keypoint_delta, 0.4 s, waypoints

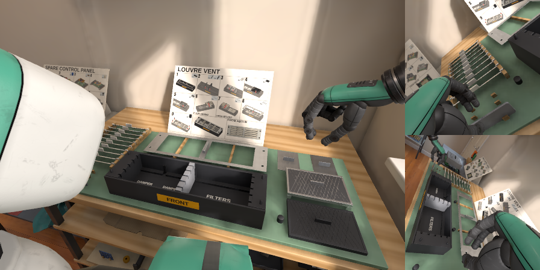R 237 236 373, -14 98 13, -74 -19 64, 14, tips 15 33 124, 24 61 125, 6 61 125, -10 41 66, -21 39 60. L -426 419 508, 4 99 12, -28 12 -95, 25, tips 15 -27 124, 23 -66 125, 6 -67 125, -10 -40 66, -22 -39 59. Base. Camera 499, -1 52 85, 100 1 0

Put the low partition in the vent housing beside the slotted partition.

R500500500497499502504501497t500501500i500500500m500499499r500500500l500500500 L500527500504498515495502486t500488498i500507499m500508498r500500498l501499498 B500500500
